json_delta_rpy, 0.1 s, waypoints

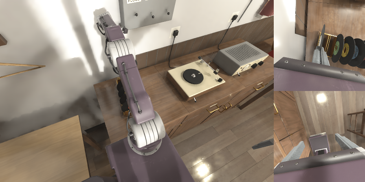R 477 -98 218, 0 0 -100, 0 -100 0, 110. L 141 683 239, 22 -3 -97, -15 -99 0, 1. Camera -30 69 779, 24 53 -82, 91 -41 0

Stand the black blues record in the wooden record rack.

{"right": {"position": {"x": 0.5, "y": -0.5, "z": -0.2}, "rotation": {"roll": 0.1, "pitch": 0.0, "yaw": 0.0}}, "left": {"position": {"x": -0.8, "y": -1.8, "z": -18.1}, "rotation": {"roll": 0.1, "pitch": 0.5, "yaw": -0.1}, "grip": 0.00}}
